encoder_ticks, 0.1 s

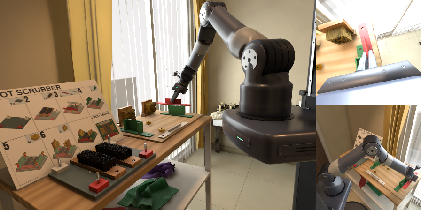R joints 78 62 67 -135 -33 -78, 276 -613 93, 46 -32 -83, -57 -82 1, 6. Torso joints 536. Base. Camera 417 587 314, -4 -98 -20, -100 5 -6
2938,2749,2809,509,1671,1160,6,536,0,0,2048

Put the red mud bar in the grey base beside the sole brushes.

2939,2662,2884,506,1633,1124,0,536,0,0,2048
